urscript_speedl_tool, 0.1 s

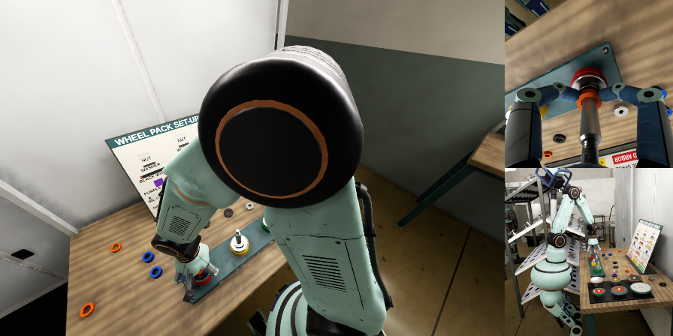R -168 609 165, -1 100 0, -94 -1 33, 31, tips 0 -23 131, 20 12 132, -20 11 132. Base. Head -36 44. Camera 1536, 0 69 72, 100 0 0

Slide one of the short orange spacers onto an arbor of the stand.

speedl(in_tool([-0.001, 0.000, 0.004, 0.00, 0.00, 0.00]), a=5)
rq_move(226)
set_thumb([0.000, 0.000, 0.000])
set_index([0.000, 0.000, 0.000])
set_middle([0.000, 0.000, 0.000])
set_base([0.000, 0.000, 0.00])
set_head([0.00, 0.00])
